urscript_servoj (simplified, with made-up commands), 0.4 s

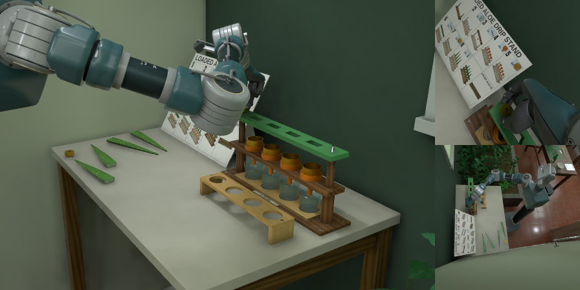R joints 63 36 -59 91 49 -72 31, 646 -96 203, 0 0 -100, 96 28 0, 24, tips 9 23 124, 25 59 125, 7 63 126, -10 42 56, -22 42 51. Torso joints 769. Base. Camera -314 -1049 595, 63 69 -35, 74 -67 1
servoj([1.1009, 0.6265, -1.0227, 1.5945, 0.8624, -1.2627, 0.5341])
rq_move(192)
set_thumb([0.009, 0.023, 0.124])
set_index([0.025, 0.059, 0.125])
set_middle([0.007, 0.063, 0.126])
set_ring([-0.010, 0.042, 0.056])
set_little([-0.022, 0.042, 0.051])
set_torso([0.769])
set_base([0.000, 0.000, 0.0000])

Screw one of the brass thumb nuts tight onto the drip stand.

servoj([1.1225, 0.6150, -1.0166, 1.6315, 0.8783, -1.3078, 0.5409])
rq_move(156)
set_thumb([0.012, 0.016, 0.124])
set_index([0.025, 0.071, 0.125])
set_middle([0.007, 0.073, 0.125])
set_ring([-0.010, 0.040, 0.058])
set_little([-0.022, 0.041, 0.052])
set_base([0.000, 0.000, 0.0002])
